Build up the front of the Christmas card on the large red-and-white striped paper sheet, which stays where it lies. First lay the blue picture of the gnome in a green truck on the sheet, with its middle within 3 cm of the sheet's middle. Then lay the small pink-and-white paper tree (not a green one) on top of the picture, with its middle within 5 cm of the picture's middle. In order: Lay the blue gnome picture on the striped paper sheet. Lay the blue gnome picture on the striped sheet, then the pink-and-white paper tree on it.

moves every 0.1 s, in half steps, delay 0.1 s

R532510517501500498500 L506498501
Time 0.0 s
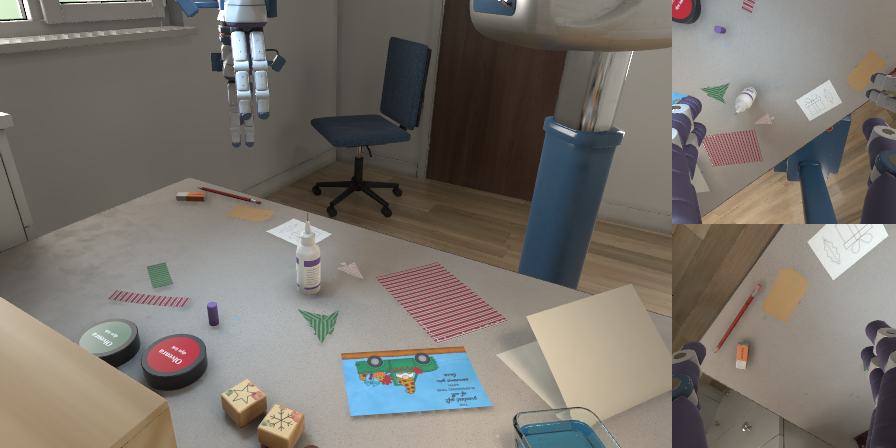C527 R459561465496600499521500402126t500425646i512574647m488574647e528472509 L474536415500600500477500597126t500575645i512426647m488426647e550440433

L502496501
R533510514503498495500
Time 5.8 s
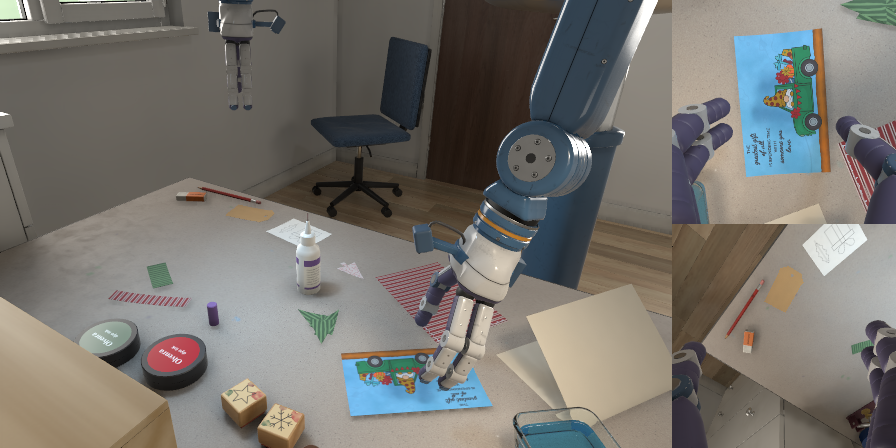C527 R460545465497600498521499402126t500425646i512574647m488574647e529454509 L532591353463593496502505600087t500553646i512449646m488449646e584462376

hold
L509502504
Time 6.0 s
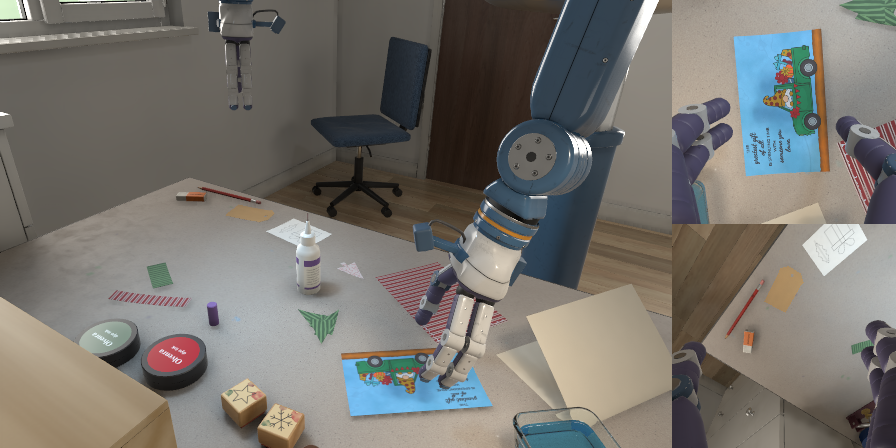C527 R460545465497600498521499402126t500425646i512574647m488574647e529454509 L533591353463593496502505600087t500553646i512449646m488449646e584462376

L507514503
L505528503497500501500
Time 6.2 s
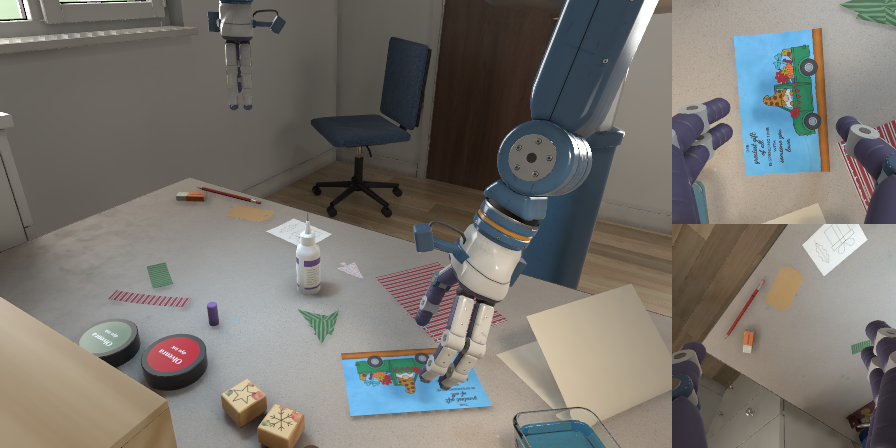C527 R460545465497600498521499402126t500425646i512574647m488574647e529454509 L533592353463593496502505600087t500553646i512449646m488449646e584462376

L505538503
L505536504
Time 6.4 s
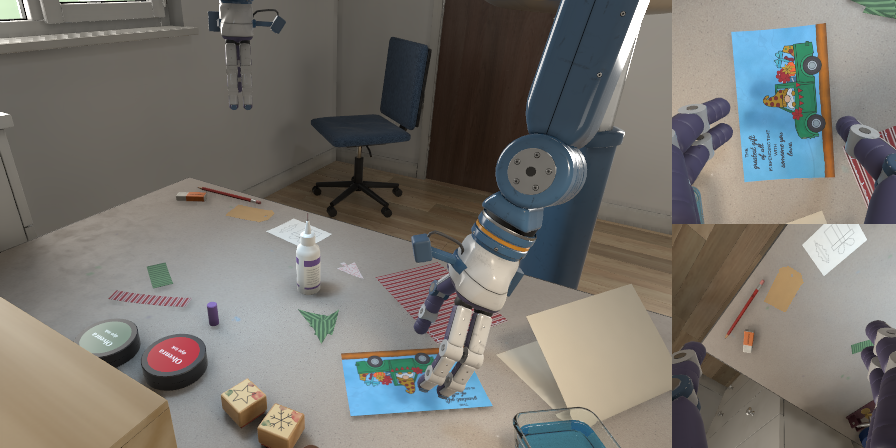C527 R460545465497600498521499402126t500425646i512574647m488574647e529454509 L532596352463593496502505600087t500553646i512449646m488449646e581465377

L506526505
L508516506
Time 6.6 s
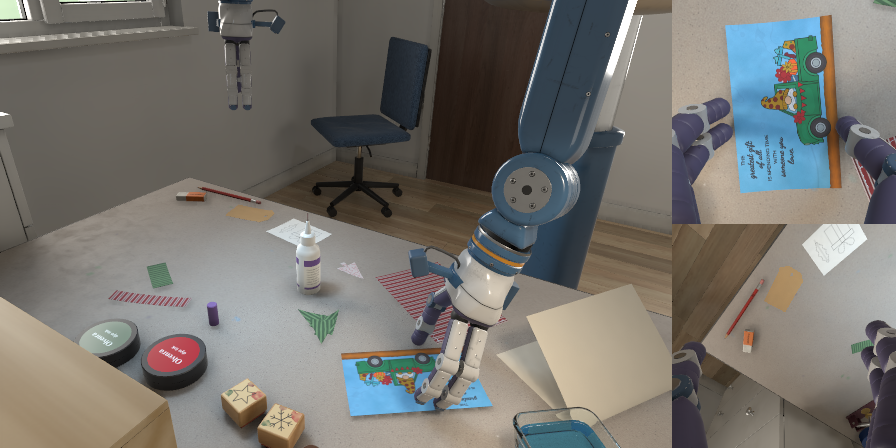C527 R460545465497600498521499402126t500425646i512574647m488574647e529454509 L532600352463593496502505600087t500553646i512449646m488449646e578469379

hold
L510502507
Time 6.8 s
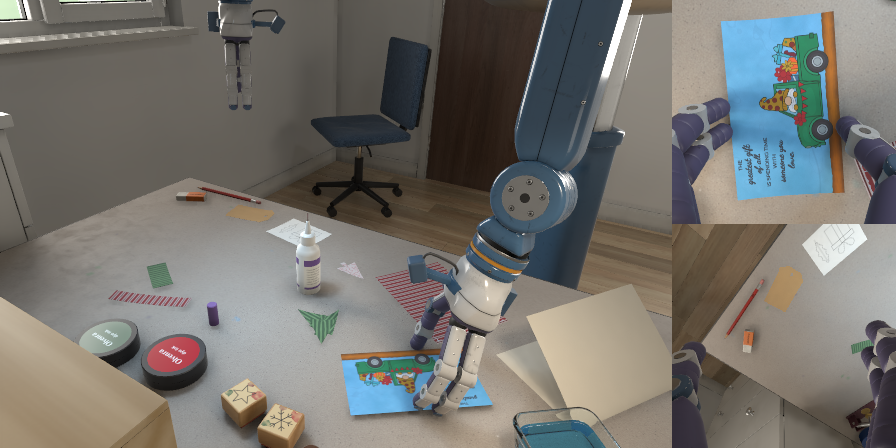C527 R460545465497600498521499402126t500425646i512574647m488574647e529454509 L532601352462593496502505600086t500552646i512449646m488449646e576471380

Lt500500499
Lt500501499
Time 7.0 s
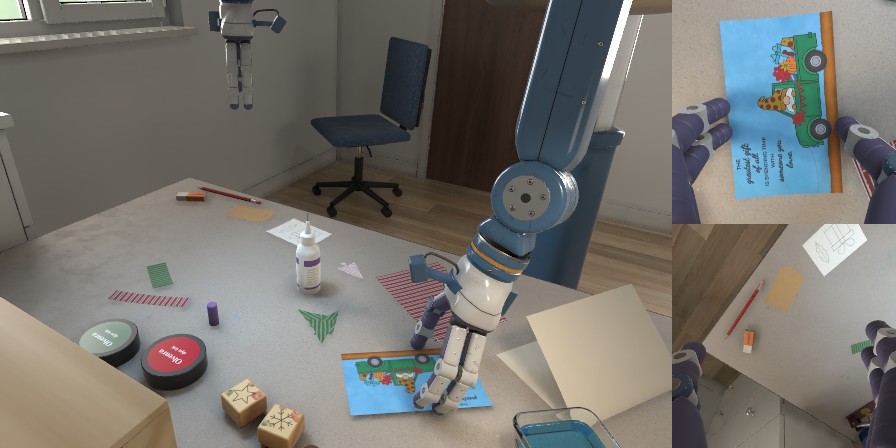C527 R461545465497600498521499402126t500425646i512574647m488574647e529454509 L532601353462593496502505600086t500551646i512449646m488449646e576471380

Lt500496500i500505500m500505500
L510498503
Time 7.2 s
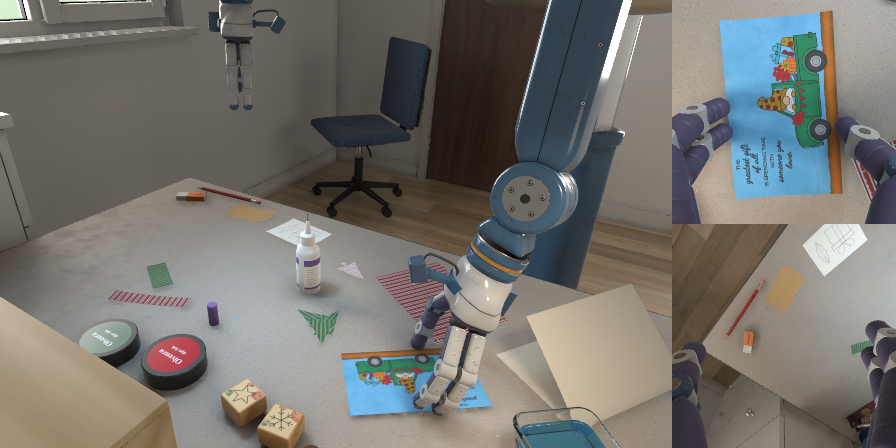C527 R460545465497600498521499402126t500425646i512574647m488574647e529454509 L532601353462593496502505600085t500551645i512450646m488449646e576471380

L510496503i500505500m500506500
Lt500496500i500504500m500505500
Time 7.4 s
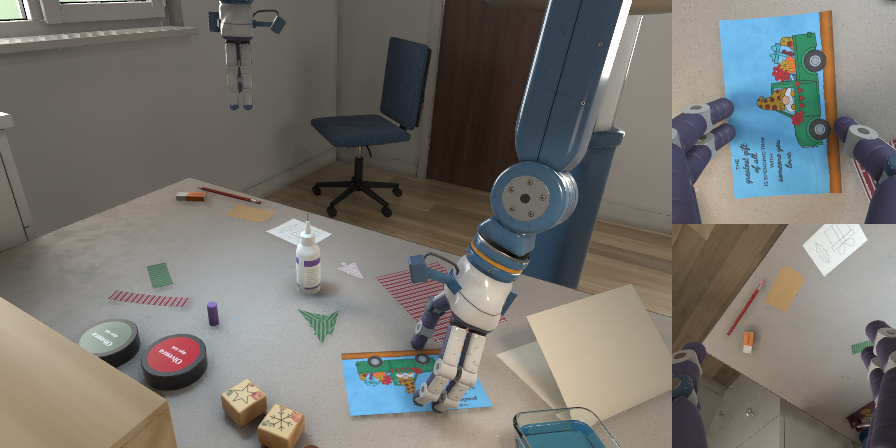C527 R460545465497600498521499402126t500425646i512574647m488574647e529454509 L532601353462593496502505600080t500550645i512453646m488452646e576471380

hold
hold
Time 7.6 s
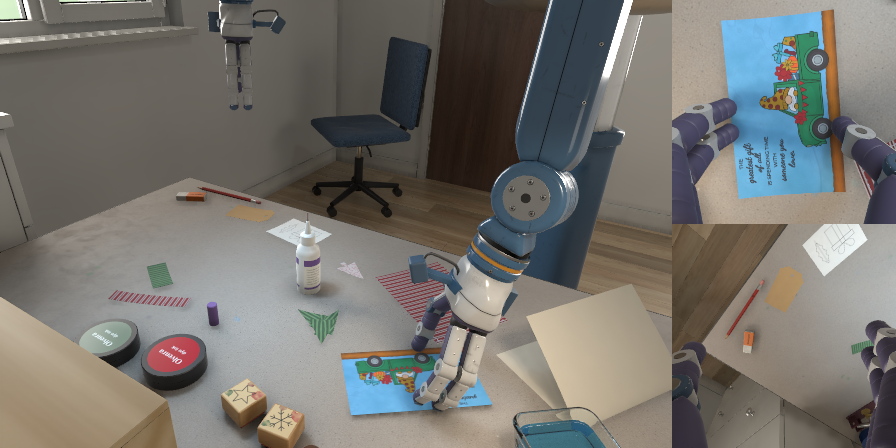C527 R460545465497600498521499402126t500425646i512574647m488574647e529454509 L532601352463593496502505600076t500548645i512455646m488455646e576471380

Lt500500501i500502500m500502500
L508496506t500499500
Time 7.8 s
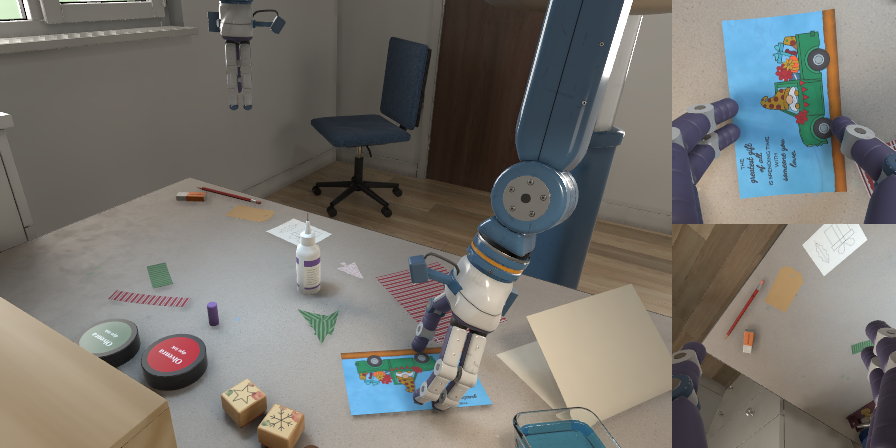C527 R460545465497600498521499402126t500425646i512574647m488574647e529454509 L532601352463593496502505600075t500548645i512456646m488455646e576471380

Li500502500
Lm500503499
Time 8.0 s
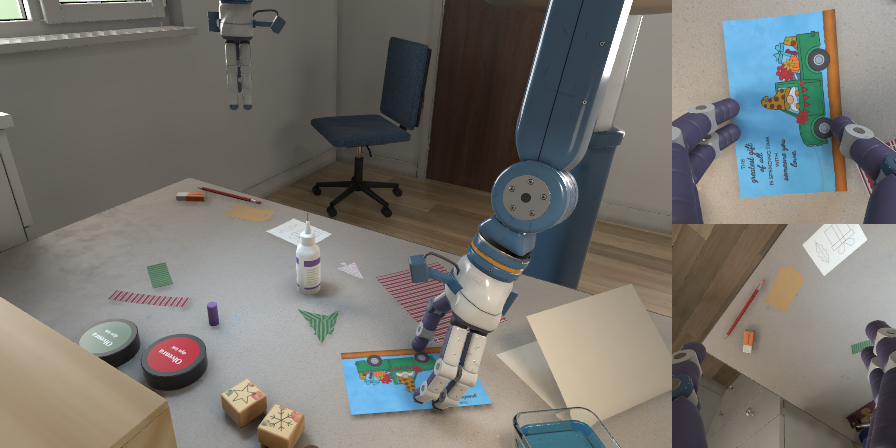C527 R460545465497600498521499402126t500425646i512574647m488574647e529454509 L532601352463593496502506600075t500548646i512457646m488456646e576471380

Li500502499
Lt500498500
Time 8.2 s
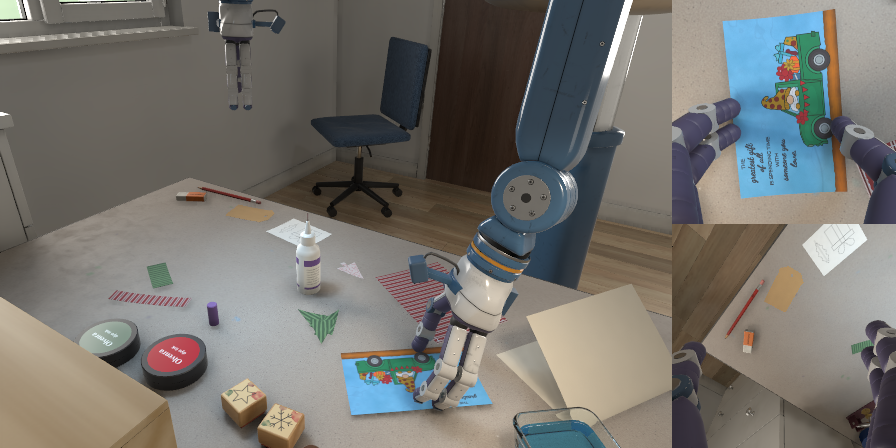C527 R460545465497600498521499402126t500425646i512574647m488574647e529454509 L532601352463593496502506600074t500548645i512457646m488456646e576471380

Lm500503499
hold
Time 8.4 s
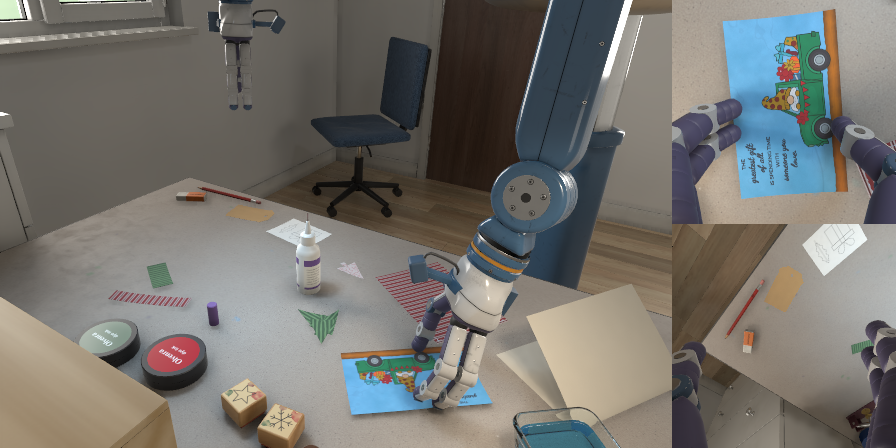C527 R460545465497600498521499402126t500425646i512574647m488574647e529454509 L532601352463593496502506600074t500548645i512459646m488456646e576471380

L508496506
Li500500499m500503499
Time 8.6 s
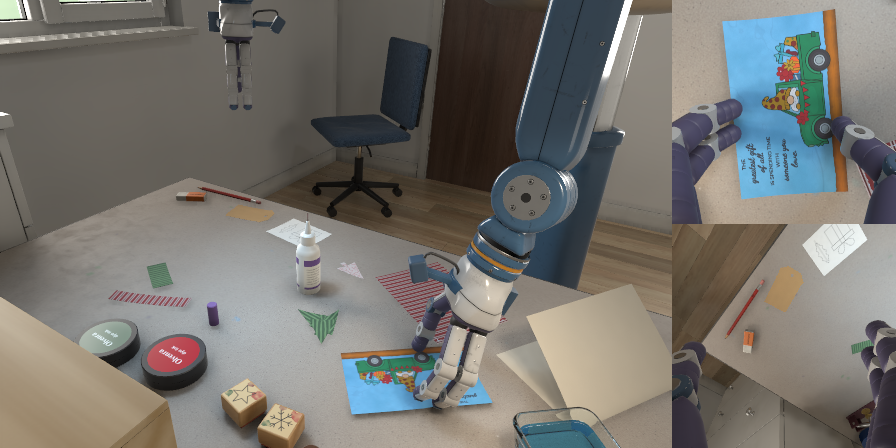C527 R460545465497600498521499402126t500425646i512574647m488574647e529454509 L532601352463593496502506600074t500548645i512459646m488457645e576471380

hold
hold
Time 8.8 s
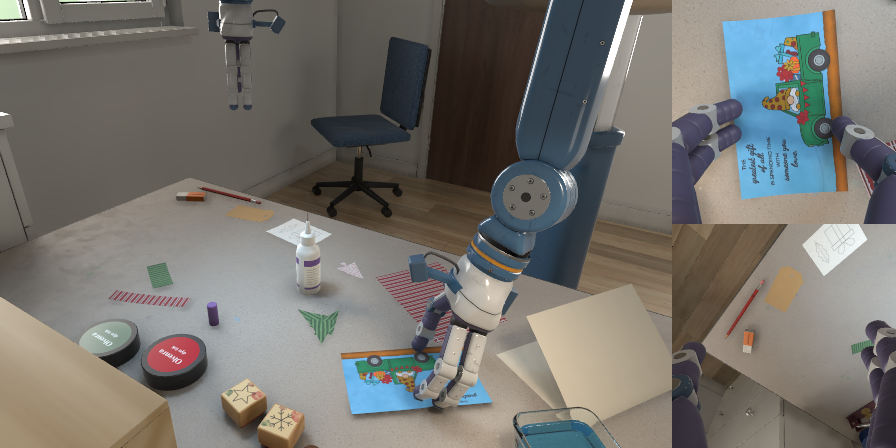C527 R460545465497600498521499402126t500425646i512574647m488574647e529454509 L532601352463593496502506600073t500548645i512459645m488457645e576470380

Lt500497500
L508496506
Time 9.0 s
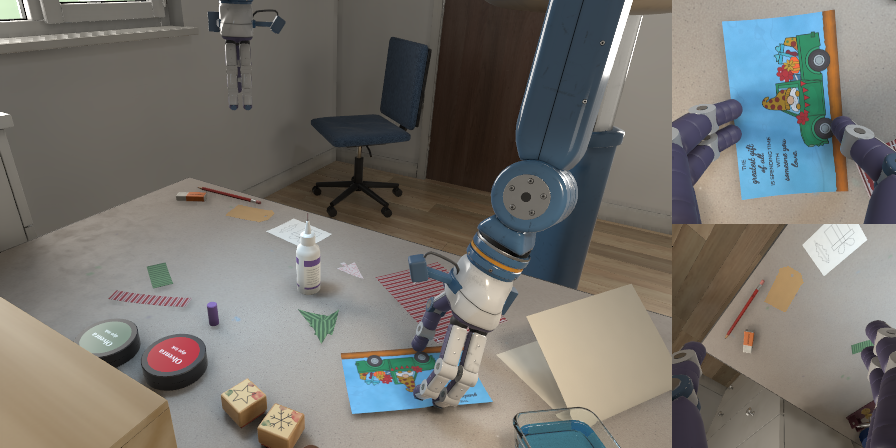C527 R460545465497600498521499402126t500425646i512574647m488574647e529454509 L532601352463593496502506600073t500548645i512459645m488457645e576470380

hold
hold
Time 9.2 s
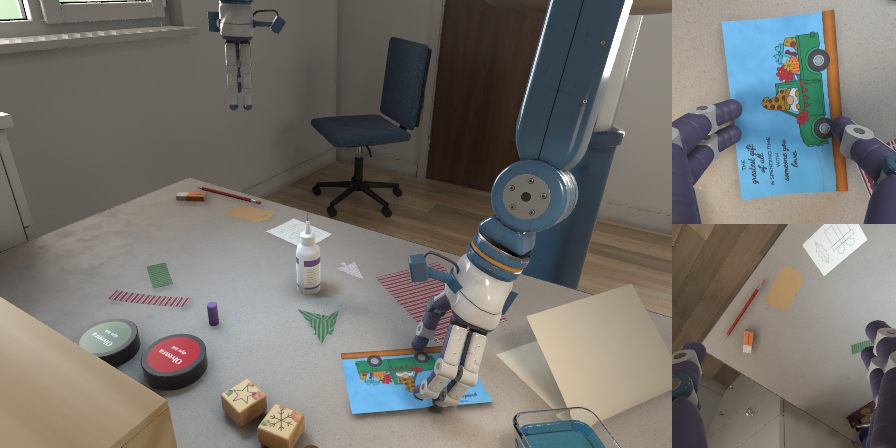C527 R460545465497600498521499402126t500425646i512574647m488574647e529454509 L532600352463593496502506600073t500548645i512459645m488457645e576470380

hold
hold
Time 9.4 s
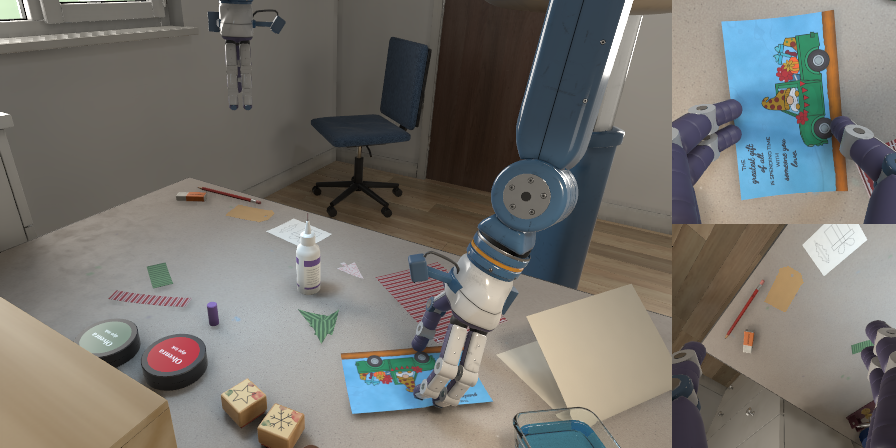C527 R460545465497600498521499402126t500425646i512574647m488574647e529454509 L532600352463593496502506600073t500548645i512459645m488457644e576470379

L508496506
hold
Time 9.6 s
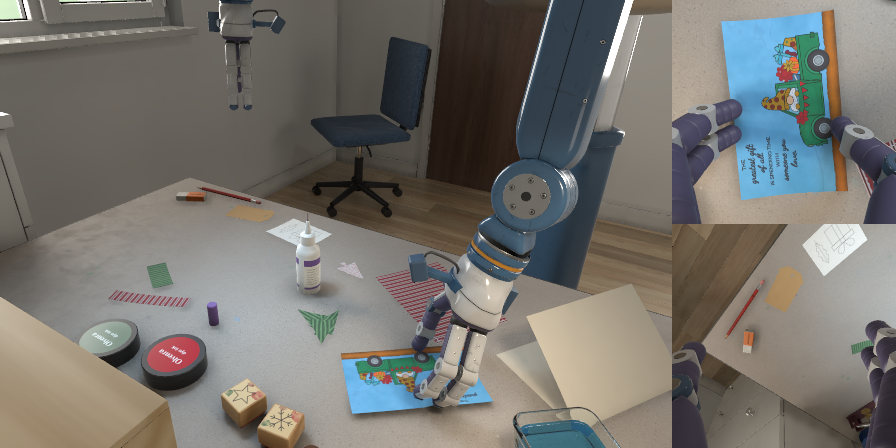C527 R460545465497600498521499402126t500425646i512574647m488574647e529454509 L532600352463593496502506600073t500548645i512459645m488457644e576470379

hold
hold
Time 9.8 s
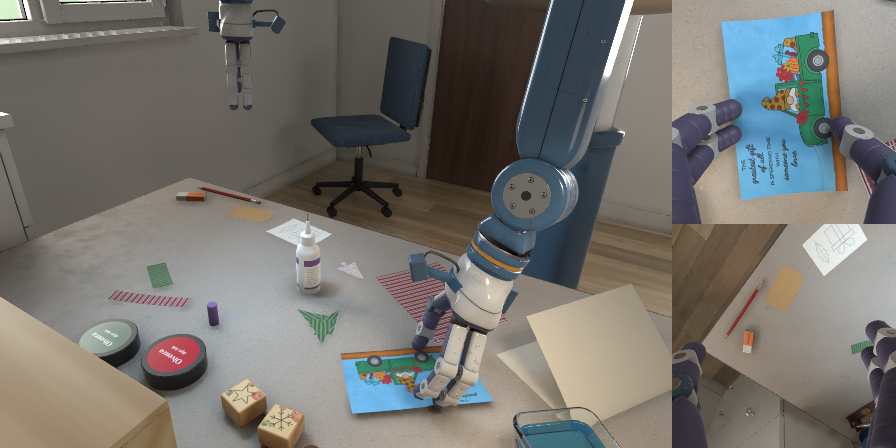C527 R460545465497600498521499402126t500425646i512574647m488574647e529454509 L532600352463593496502506600073t500547645i512459645m488457644e576470379

hold
L508496506
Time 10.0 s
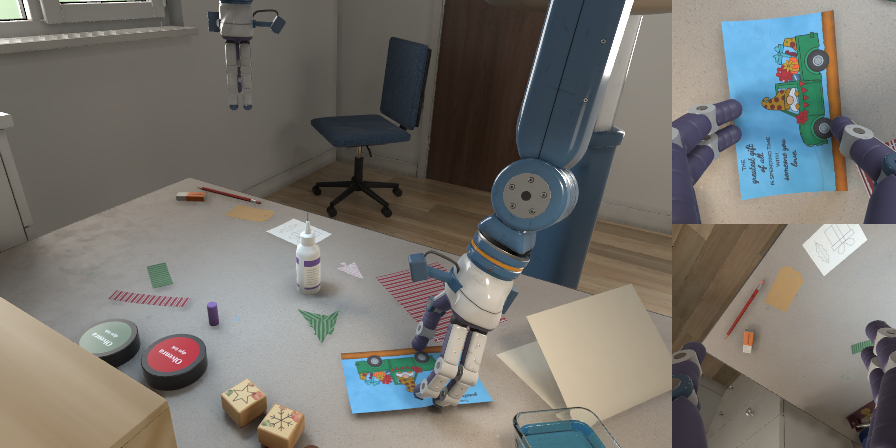C527 R460545465497600498521499402126t500425646i512574647m488574647e529454509 L532600352463593496502506600073t500547645i512459645m488457644e576470379

L508494506
L508492506
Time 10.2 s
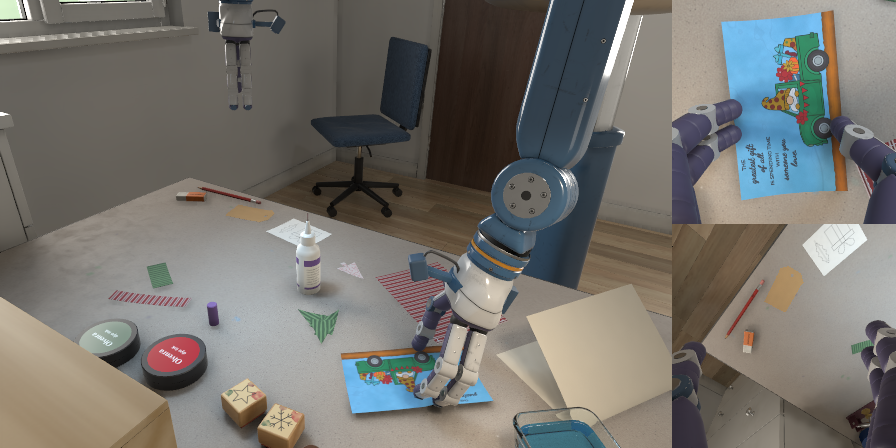C527 R460545465497600498521499402126t500425646i512574647m488574647e529454509 L532600352463593496502506600072t500547645i512459645m488457644e577470379

L508490506
L508488506m500502499
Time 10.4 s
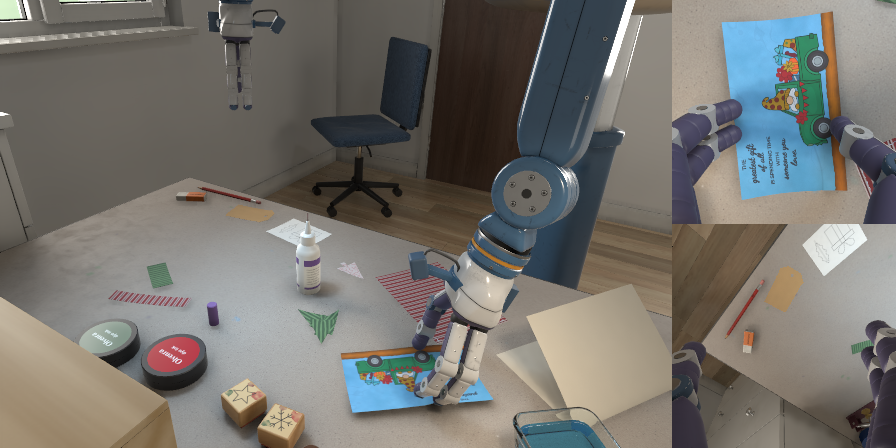C527 R460545465497600498521499402126t500425646i512574647m488574647e529454509 L532599352463593496502506600072t500547645i512459645m488457644e577469379

L508484506i500500499
L510480507t500499500
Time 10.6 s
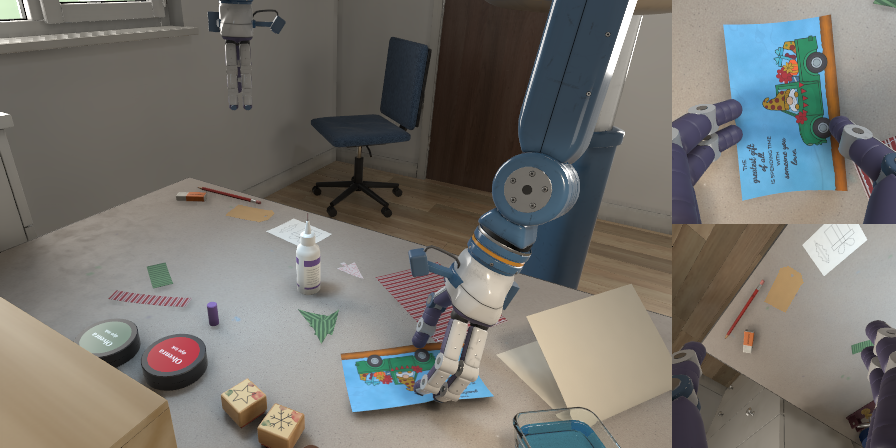C527 R460545465497600498521499402126t500425646i512574647m488574647e529454509 L532598352463593496502506600071t500546645i512459645m488458644e577469379

L510476507
L508472506
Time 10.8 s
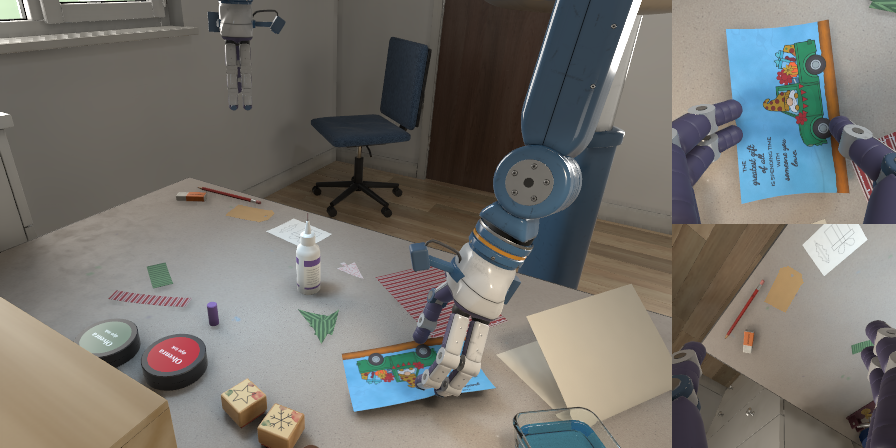C527 R460545465497600498521499402126t500425646i512574647m488574647e529454509 L532596352463593496502506600071t500546645i512459644m488458644e579467378

L509468504
L509468504m500501499
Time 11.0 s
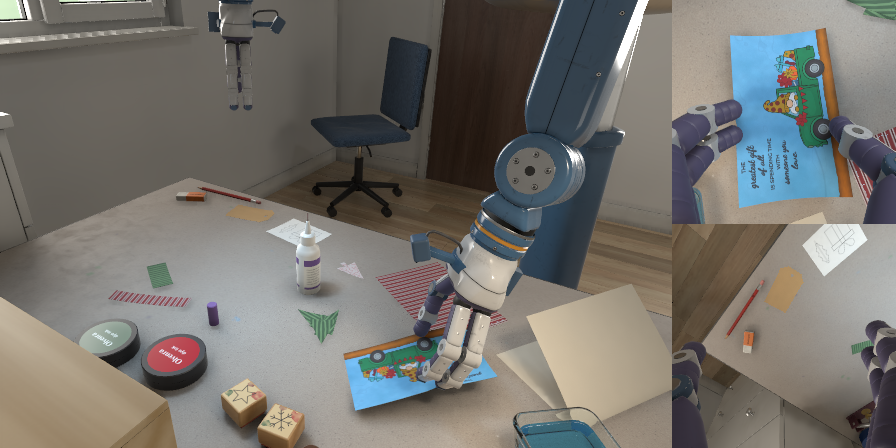C527 R460545465497600498521499402126t500425646i512574647m488574647e529454509 L532594352463593496502506600071t500546645i512459644m488458644e581465377

L509480504
hold
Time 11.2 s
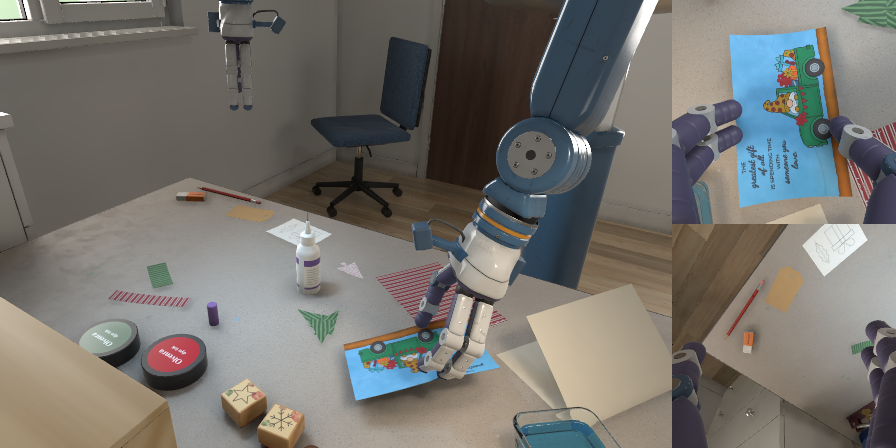C527 R460545465497600498521499402126t500425646i512574647m488574647e529454509 L532590352463593496502506600071t500546645i512459644m488458643e585461375

hold
hold
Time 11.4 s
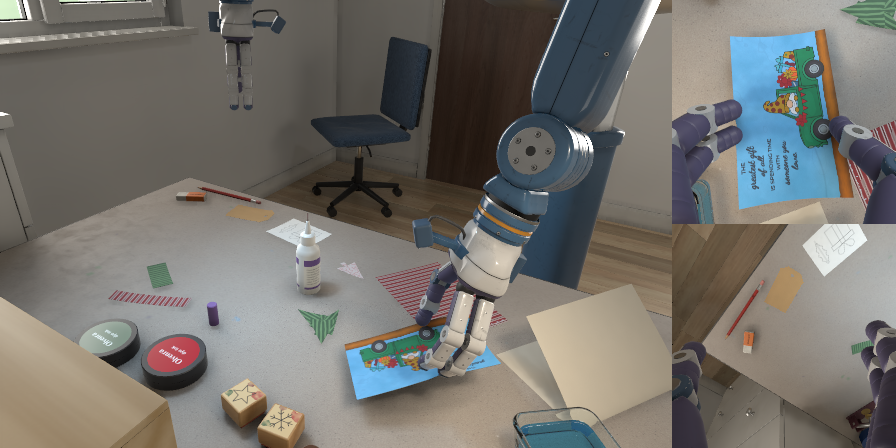C527 R460545465497600498521499402126t500425646i512574647m488574647e529454509 L532590352463593496502506600071t500546645i512459644m488458643e585461375

hold
L509498504
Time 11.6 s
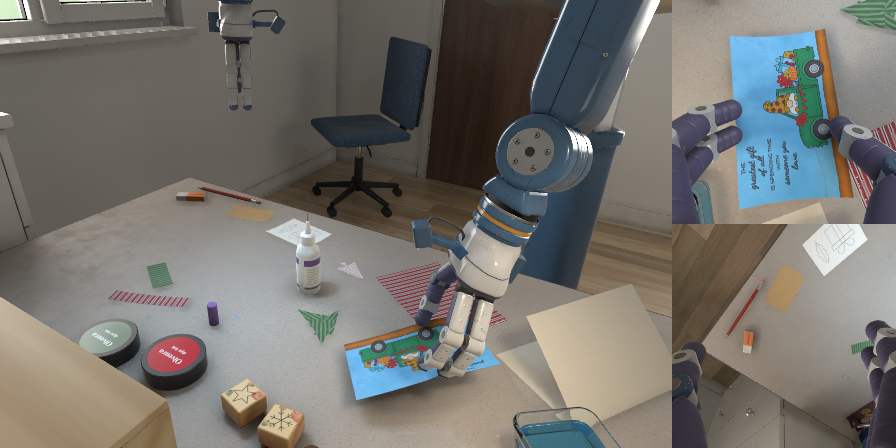C527 R460545465497600498521499402126t500425646i512574647m488574647e529454509 L532590352463593496502505600071t500546645i512459644m488458643e585461375

hold
hold
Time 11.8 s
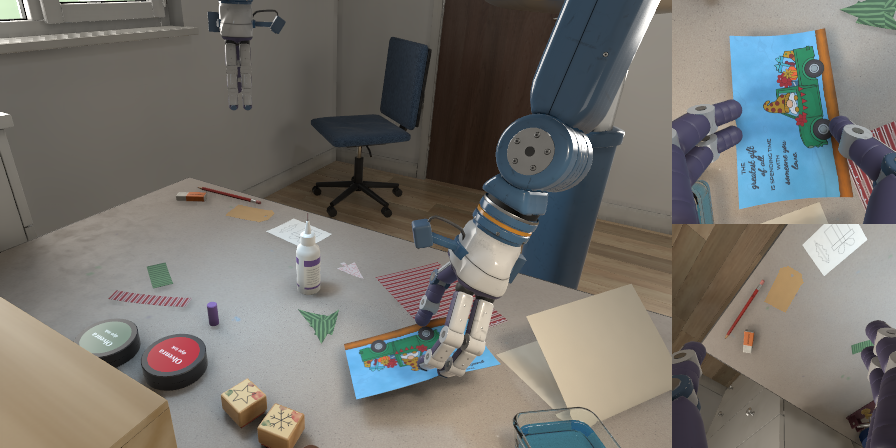C527 R460545465497600498521499402126t500425646i512574647m488574647e529454509 L532590352463593496502505600071t500546645i512459644m488458643e585461375

hold
L508500502
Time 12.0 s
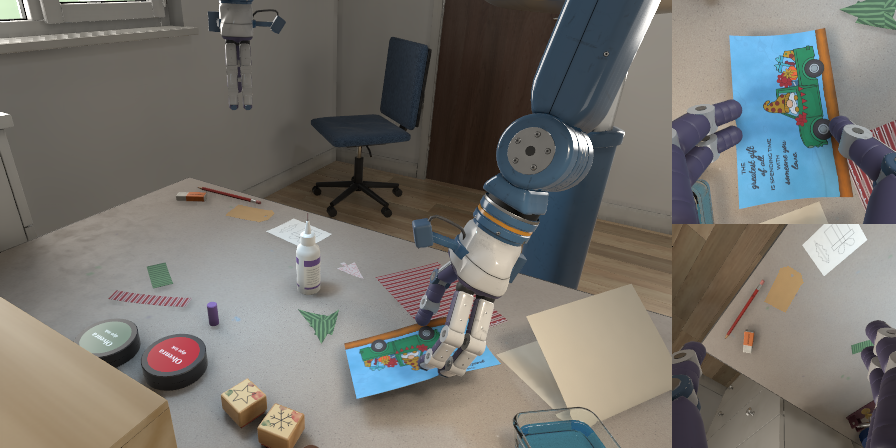C527 R460545465497600498521499402126t500425646i512574647m488574647e529454509 L532590352463593496502505600071t500546645i512459644m488458643e585461375

L511500510497506501500
L516500523497520501500
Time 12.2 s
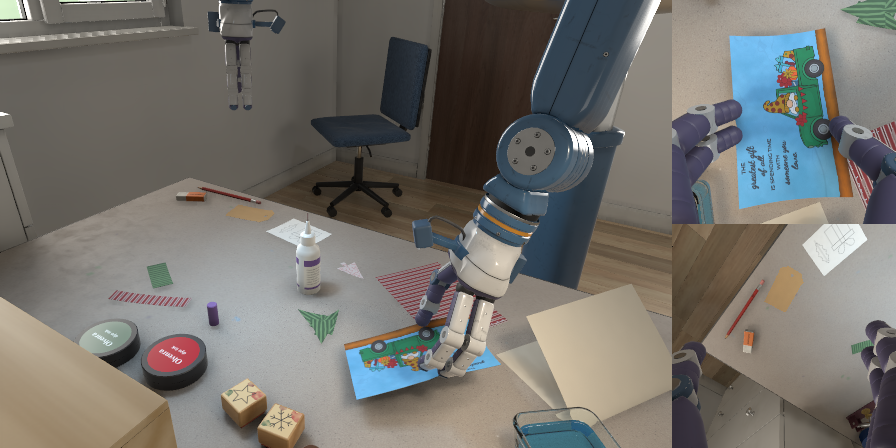C527 R460545465497600498521499402126t500425646i512574647m488574647e529454509 L532590352463593496502506600071t500546645i512459644m488458643e585461375

L519498534497530501500
L522498537498534499500
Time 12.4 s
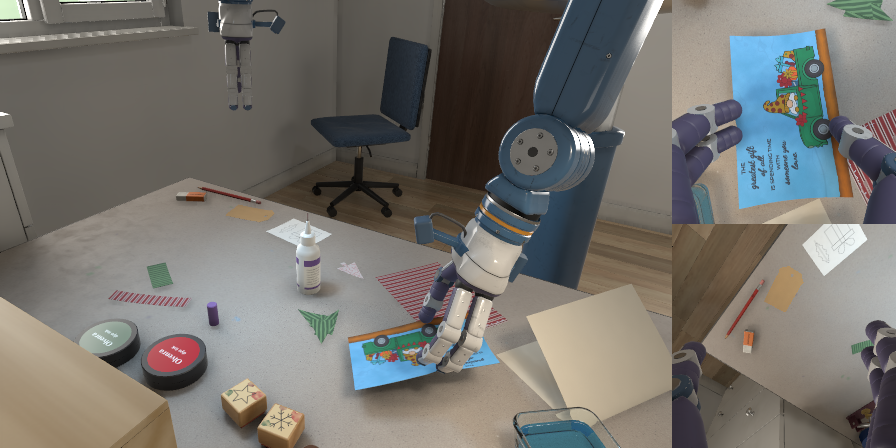C527 R460545465497600498521499402126t500425646i512574647m488574647e529454509 L533590355462593498511506599071t500546645i512459644m488458643e585461375

L521498539498536499500
L520498536500536500500
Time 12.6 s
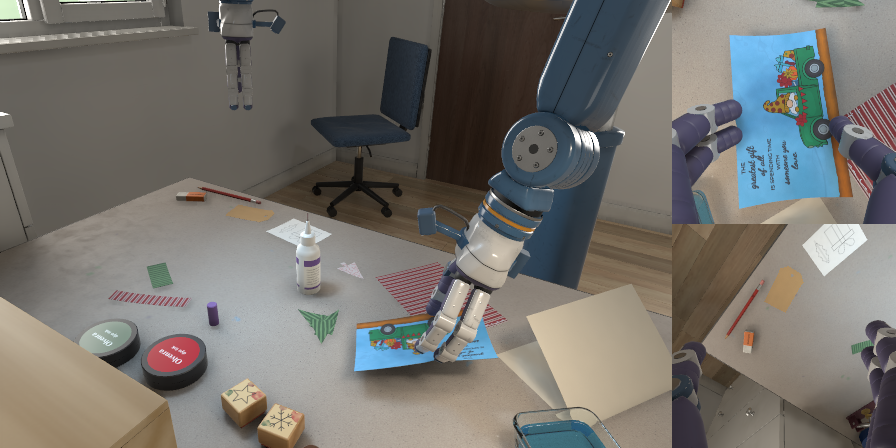C527 R460545465497600498521499402126t500425646i512574647m488574647e529454509 L535590359463593503524507597071t500546645i512459644m488458643e587461374

L518498536500536500500
L518498536500536500500
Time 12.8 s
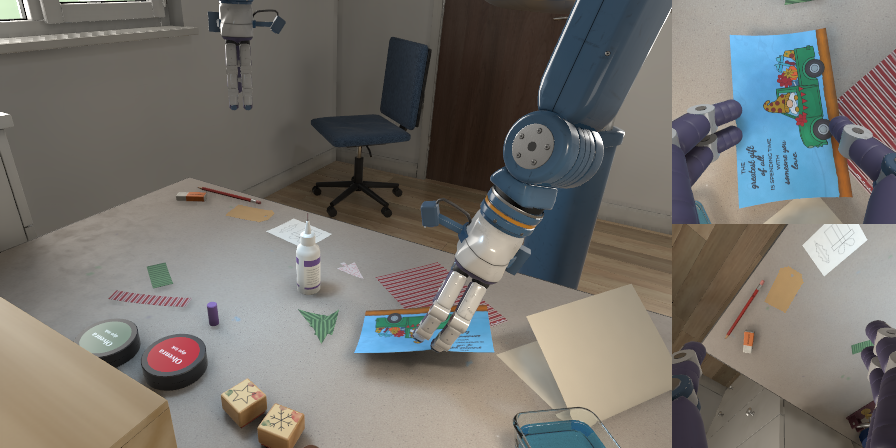C527 R460545465497600498521499402126t500425646i512574647m488574647e529454509 L536590363463593508537507593071t500546645i512459644m488458643e588460374

L520498536500536500500
L521496535500536500500
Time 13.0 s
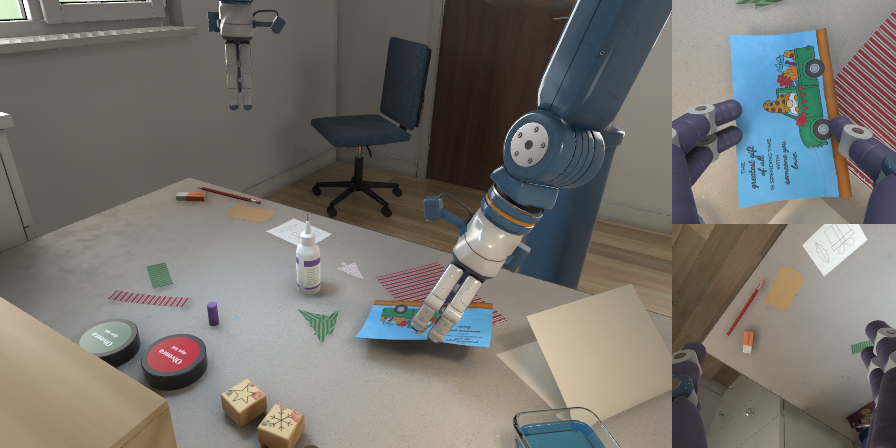C527 R460545465497600498521499402126t500425646i512574647m488574647e529454509 L537591367464593513549507587071t500546645i512459644m488458643e588460374

L519496534500534500500
L521496535500536500500
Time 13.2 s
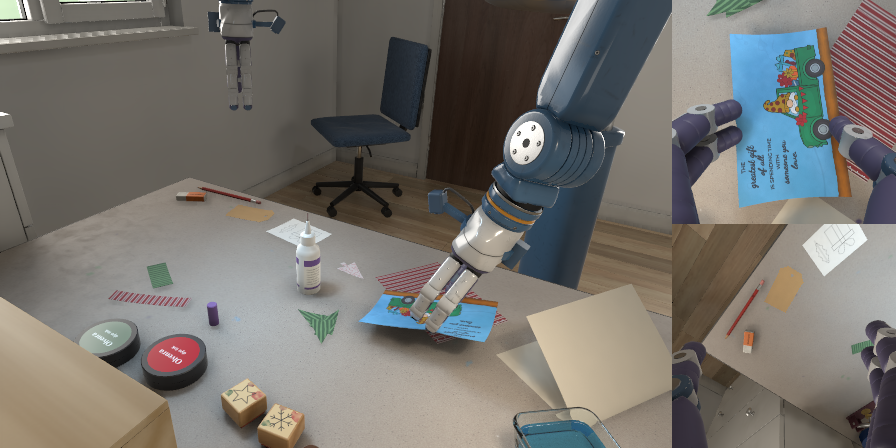C527 R460545465497600498521499402126t500425646i512574647m488574647e529454509 L539591371466593517560507580071t500546645i512459644m488458643e589460374

L521494535500536500500
L520494532499536497500
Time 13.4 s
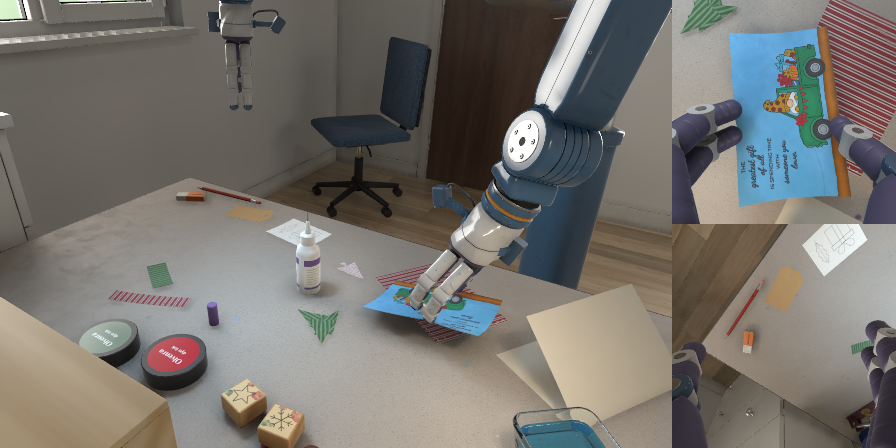C527 R460545465497600498521499402126t500425646i512574647m488574647e529454509 L541591376469592523572507569071t500546645i512459644m488458643e588460374

L519494534499534497500
L521494535501534498500
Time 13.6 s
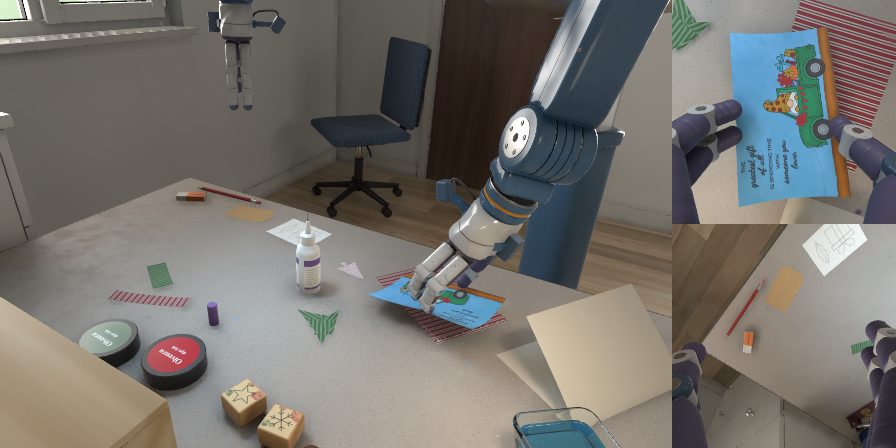C527 R460545465497600498521499402126t500425646i512574647m488574647e529454509 L542591379472593525579507561071t500546645i512459644m488458643e588460374

L519498534500536500500
L517504533500536500500
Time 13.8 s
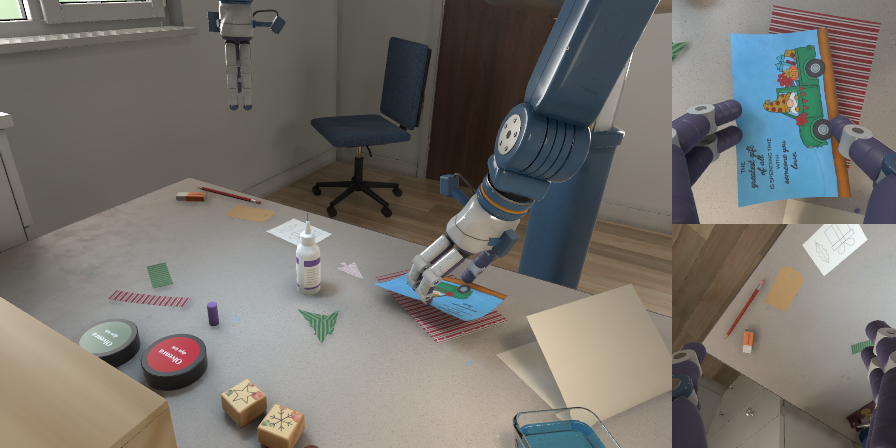C527 R460545465497600498521499402126t500425646i512574647m488574647e529454509 L543591384477593529588507548071t500546645i512459644m488458643e586459375

L515514529500532500500
L511528523499524497500
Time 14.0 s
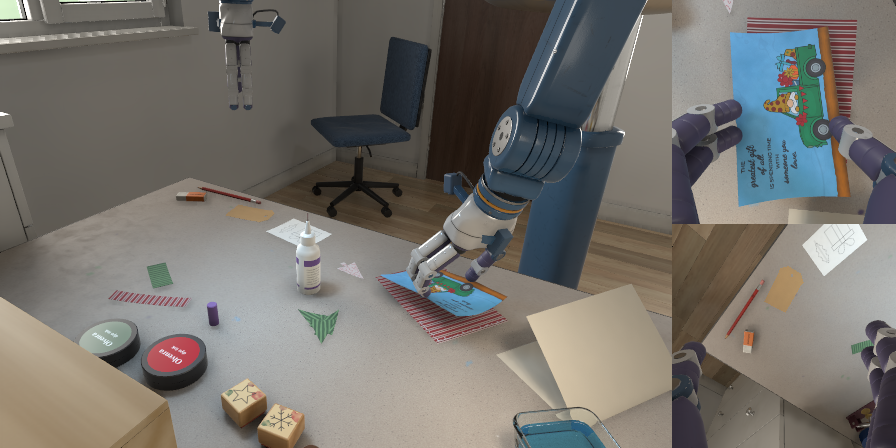C527 R460545465497600498521499402126t500425646i512574647m488574647e529454509 L544592387480593532592507539071t500546645i512459644m488458643e584460376

L509532513498514499500
L506528505500506500500
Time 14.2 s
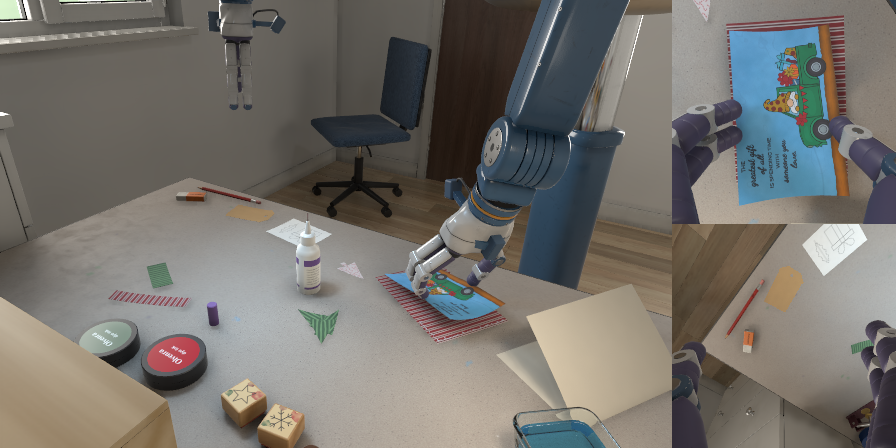C527 R460545465497600498521499402126t500425646i512574647m488574647e529454509 L545596389483593533595506531071t500546645i512459644m488458643e579462378

L504518500
hold
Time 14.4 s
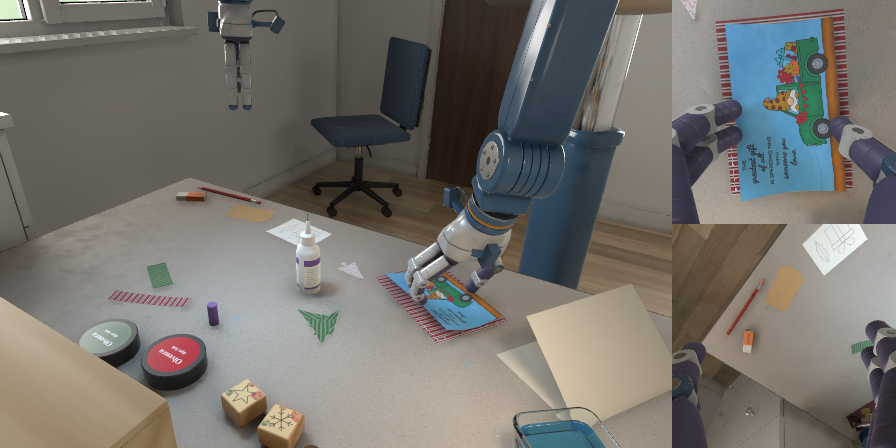C527 R460545465497600498521499402126t500425646i512574647m488574647e529454509 L545599390484593533595506530071t500546645i512459644m488458643e576464380

Lm500502500
L505498498
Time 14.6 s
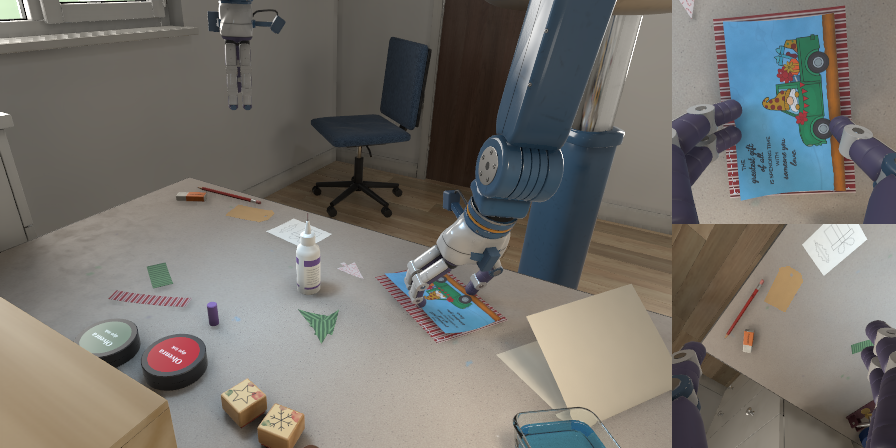C527 R460545465497600498521499402126t500425646i512574647m488574647e529454509 L545599390484593534595506530072t500547645i512459644m488457643e575466381

L505498498
Lt500499500i500499500m500501500
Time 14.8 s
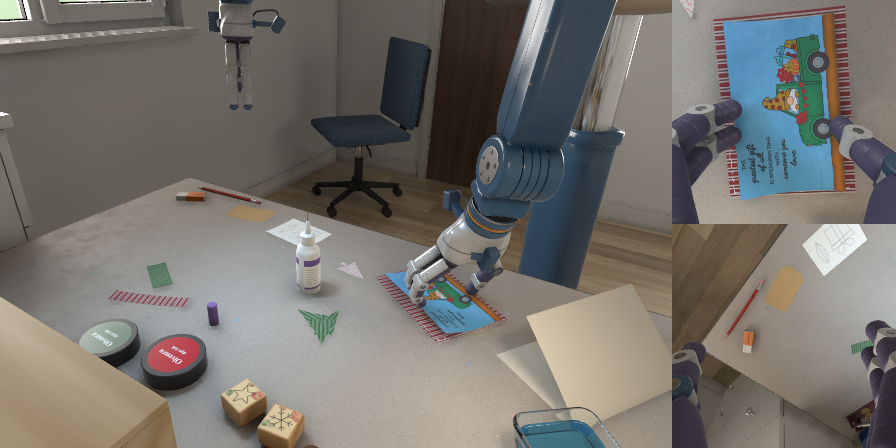C527 R460545465497600498521499402126t500425646i512574647m488574647e529454509 L545599390483593533595506530072t500547645i512459644m488457643e575466381

L505500498t500502500i500496501m500498502
Lt500504500i500492502m500493503
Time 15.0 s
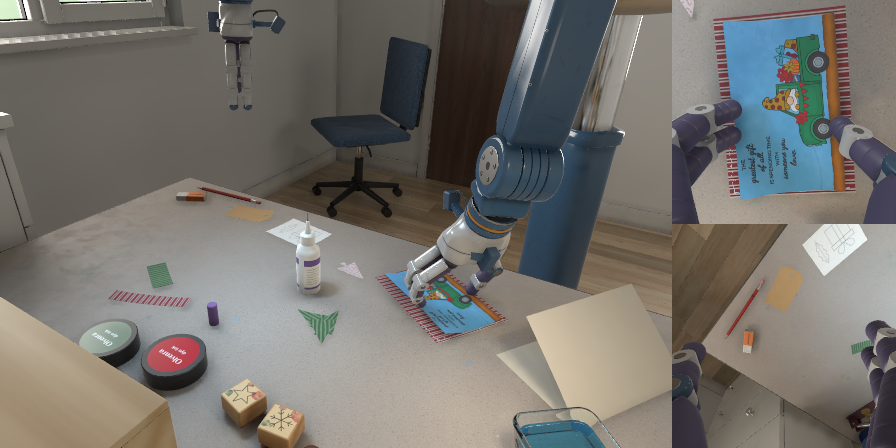C527 R460545465497600498521499402126t500425646i512574647m488574647e529454509 L545600390483593533595506530073t500547645i512458644m488456643e574466381

Lt500505500i500491502m500493503
L505496498i500494502
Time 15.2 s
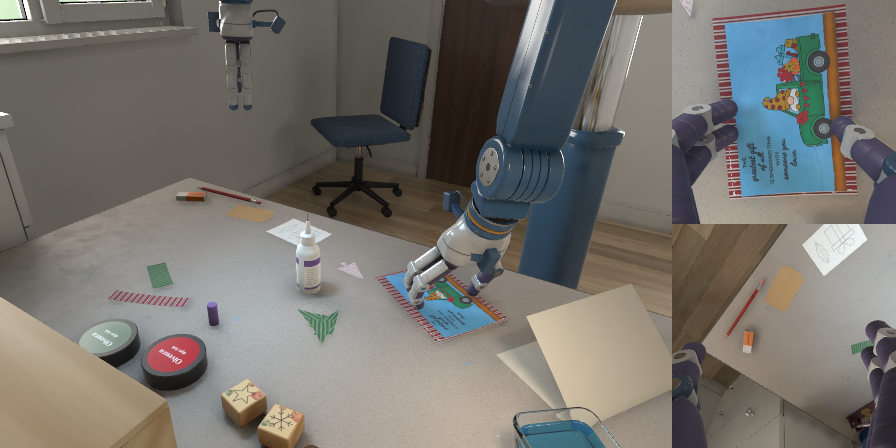C527 R460545465497600498521499402126t500425646i512574647m488574647e529454509 L545600390483593533595506530079t500549645i512454645m488453645e574466381

L505492498m500498501
L505484498
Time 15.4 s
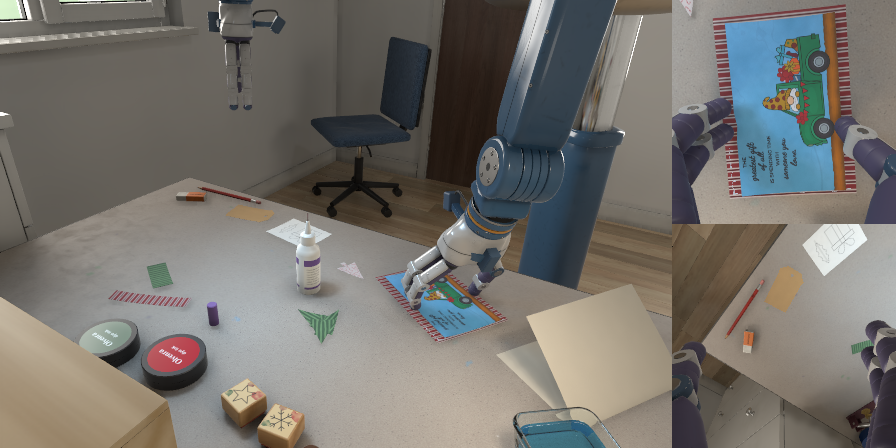C527 R460545465497600498521499402126t500425646i512574647m488574647e529454509 L545599390483593533595506530086t500552645i512449646m488449646e575465380

L505474498
L507468499
